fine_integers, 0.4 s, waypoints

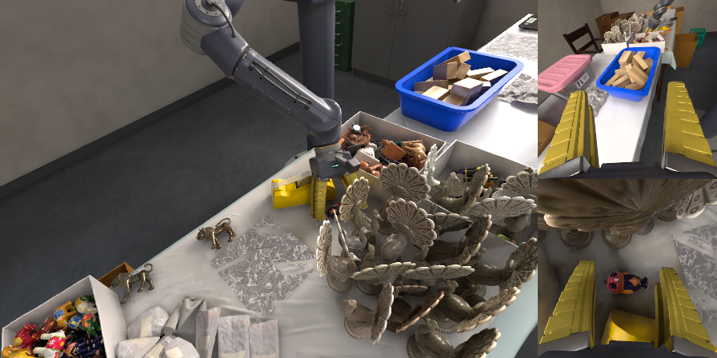R 618 -570 23, 49 -28 -82, -37 -92 10, 94. L 448 368 249, 39 -87 -31, -92 -38 -9, 110. Camera 890 -912 613, -61 35 -71, 63 76 -15
61831,-57049,2264,27773,-4939,8251,9382,44826,36817,24925,17405,-12593,13533,11012

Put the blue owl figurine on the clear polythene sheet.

61811,-57044,2276,27771,-4934,8256,6893,44815,36816,24919,17402,-12593,13533,11020
